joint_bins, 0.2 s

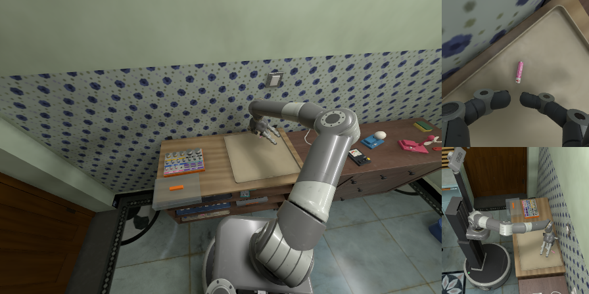R joints 34 63 57 86 124 -74 3, 742 -50 907, 20 -22 -95, -47 -88 10, 12, tips 0 -19 158, 30 125 157, 0 17 160, -30 125 157. Torso joints 789. Base. Camera 16 162 1652, 62 4 -78, 7 -100 0

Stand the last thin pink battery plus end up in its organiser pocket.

123 131 120 117 131 125 140 20 128 128 128 128 128 128 128 128 128 128 128 128 128 128 128 128
